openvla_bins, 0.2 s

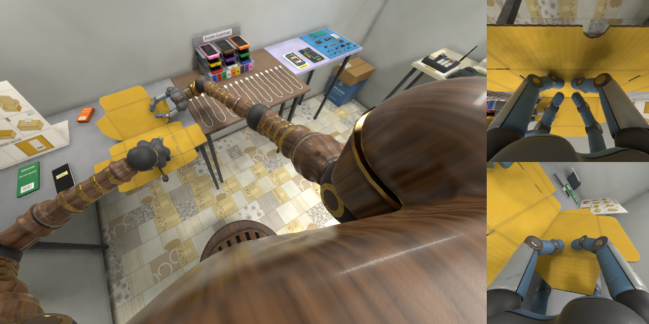R -452 -261 843, -86 51 2, -48 -83 28, 26, tips 0 -23 179, 23 0 179, 0 22 179, -23 0 178. L -406 -45 767, -33 -12 93, -33 94 0, 27, tips 0 22 177, 22 0 178, 0 -25 179, -25 0 179. Base. Head -26 61. Camera 1498, 0 -48 -87

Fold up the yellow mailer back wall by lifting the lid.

128 128 128 128 128 128 33 128 128 128 128 128 128 128 128 128 128 128 128 128 128 129 128 128 128 65 128 130 128 131 129 129 128 128 128 128 128 128 128 128 128 128 128
